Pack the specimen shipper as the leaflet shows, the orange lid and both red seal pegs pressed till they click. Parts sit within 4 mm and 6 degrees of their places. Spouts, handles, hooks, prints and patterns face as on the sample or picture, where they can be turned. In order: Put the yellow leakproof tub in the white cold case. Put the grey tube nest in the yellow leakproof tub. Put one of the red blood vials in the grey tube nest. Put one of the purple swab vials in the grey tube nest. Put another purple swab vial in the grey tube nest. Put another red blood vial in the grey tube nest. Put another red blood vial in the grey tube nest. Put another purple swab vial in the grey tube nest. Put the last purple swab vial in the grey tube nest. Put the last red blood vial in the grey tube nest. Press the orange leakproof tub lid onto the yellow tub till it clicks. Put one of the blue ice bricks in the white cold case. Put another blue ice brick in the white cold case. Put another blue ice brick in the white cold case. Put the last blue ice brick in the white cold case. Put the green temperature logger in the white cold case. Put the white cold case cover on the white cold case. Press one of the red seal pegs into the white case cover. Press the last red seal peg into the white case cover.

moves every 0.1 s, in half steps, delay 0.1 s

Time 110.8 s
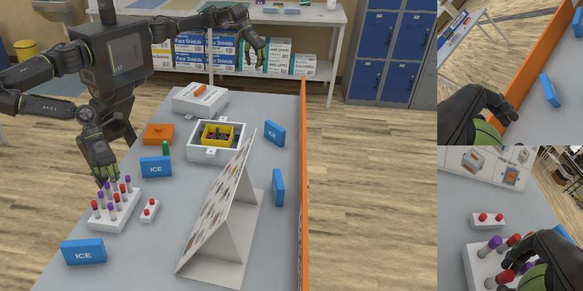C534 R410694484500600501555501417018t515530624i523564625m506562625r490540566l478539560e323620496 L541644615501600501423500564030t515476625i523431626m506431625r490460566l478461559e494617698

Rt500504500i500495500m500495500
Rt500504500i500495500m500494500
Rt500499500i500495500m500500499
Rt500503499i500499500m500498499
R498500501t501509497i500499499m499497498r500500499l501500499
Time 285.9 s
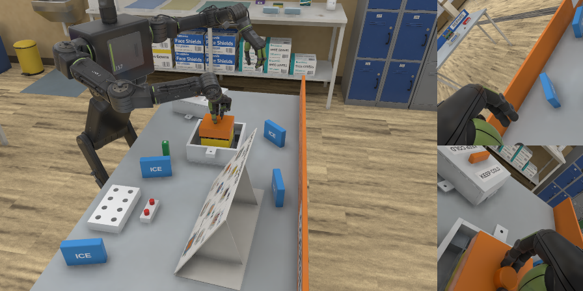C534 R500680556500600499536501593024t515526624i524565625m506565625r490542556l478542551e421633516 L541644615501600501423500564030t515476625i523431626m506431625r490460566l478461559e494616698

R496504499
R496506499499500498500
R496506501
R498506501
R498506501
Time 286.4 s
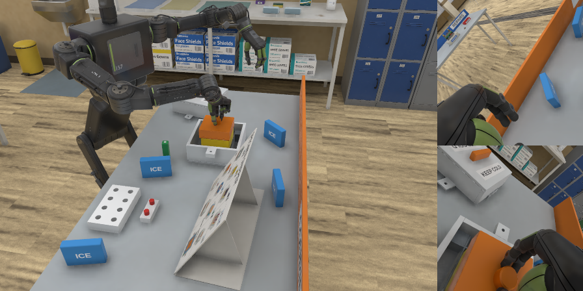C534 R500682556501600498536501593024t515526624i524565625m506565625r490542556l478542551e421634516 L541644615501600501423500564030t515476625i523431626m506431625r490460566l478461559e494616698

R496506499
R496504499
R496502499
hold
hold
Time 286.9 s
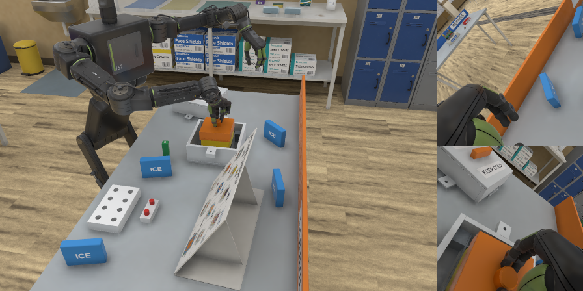C534 R500684556501600498535501593024t515526624i524565625m506565625r490542556l478542551e421635516 L541644615501600501423500564030t515476625i523431626m506431625r490460566l478461559e494616698

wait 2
R496502499
R496506499t501521493i498489497m500489495r500501499
R495512497t501522493
R493518498
R493524496498500501500m500489496
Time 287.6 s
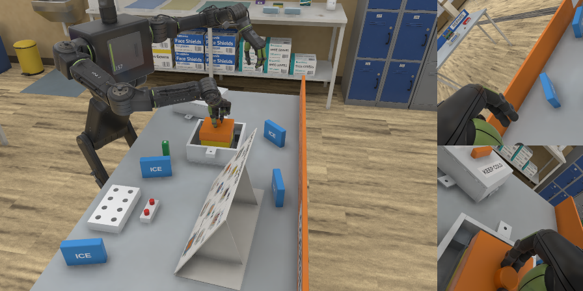C534 R500684556502600499535501594023t514526624i524564625m506565625r490543556l478542551e421636516 L541644615501600501423500564030t515476625i523431626m506431625r490460566l478461559e494616698

R493530496
R492534494t503522494i498489497
R492536494
R492538494
R492536494
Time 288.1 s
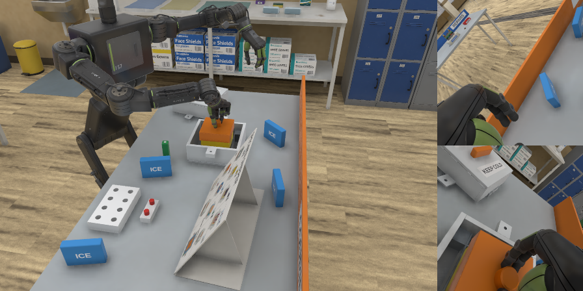C534 R500685556503600499536500593023t514526624i524564625m506565625r490543556l478542551e420637516 L540644615501600501423500564030t515476625i523431626m506431625r490460566l478461559e494616698

R493528496
R495516497
R495504497e502492499
R498492499
R496490501
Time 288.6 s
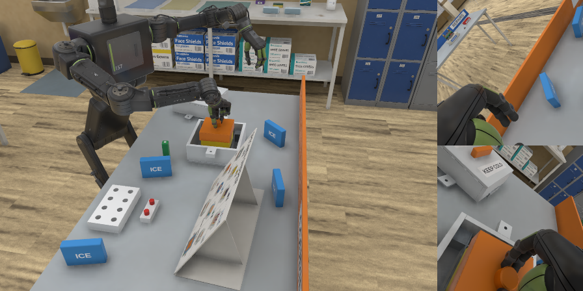C534 R500684556502600498535501594023t514526624i524564625m506565625r490543556l478542551e421636516 L541644615500600501423500564030t515476625i523431626m506431625r490460566l478461559e494616698

R496492501
hold
hold
hold
hold
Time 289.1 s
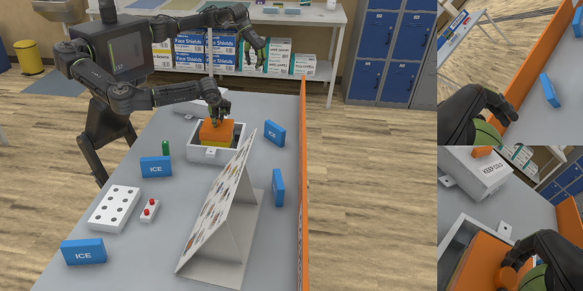C534 R500684556501600498535502593024t515526624i524565625m506565625r490543556l478542551e421635516 L541644615501600501423500564030t515476625i523431626m506431625r490460566l478461559e494616698

R498496501t501514496i499492498m500492497
Rt500503499i500498499m500498499
Rt500498500i500502500m500502500
R496494499t500497500i500504500m500504500
R496486499t500495500i500508500m500507500r500500501l500500501
R496478499t500499500i500503500m500503500r500498502
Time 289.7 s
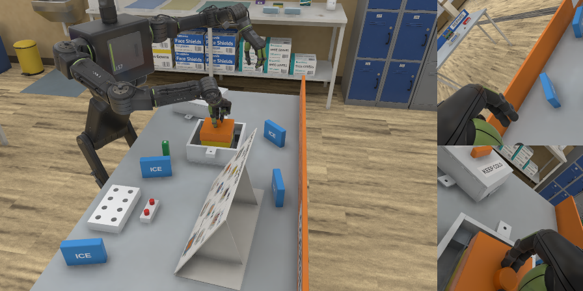C534 R500684556501600498535501594029t514523624i524567625m506568625r490543556l478542551e421635516 L541644615501600501423500564030t515476625i523431626m506431625r490460566l478461559e494616698

R496460499t500493500i500509500m500508500r500498504
R492444494t501495500r500499503l501498504
R476436474500508500500r500499506l500499503
R455440449500514500500l500498505
R440460426502520499500r500499504l500499504e434484434
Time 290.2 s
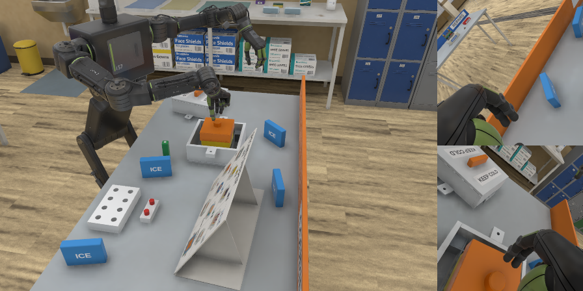C534 R498673554501600498537502593045t515517624i524577625m506577625r490541561l478540555e419630513 L541644615501600501423500564030t515476625i523431626m506431625r490460566l478461559e494616698

R431484416502524501500l501499503
R431502414501524502500r500500502
R431510414501524502500l501500501
R431516414501524502500l500500501
R431516416501524502500e412508464
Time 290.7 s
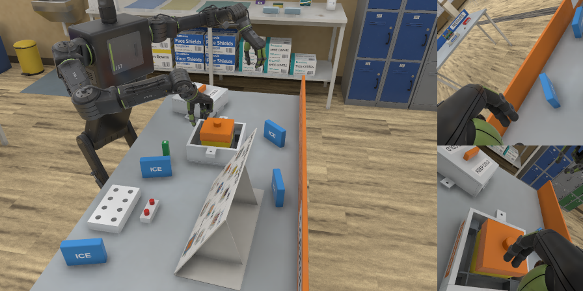C534 R482669532501600498556501583046t515516624i524578625m506577625r490540565l479539559e398629496 L541644615501600501423500564030t515476625i523431626m506431625r490460566l478461559e494616698

R431518414501524502500e409502469
R430518412500524500500e413504476
R431518414500524500500e415502481
R431516414501524502500
R431516414501524502500
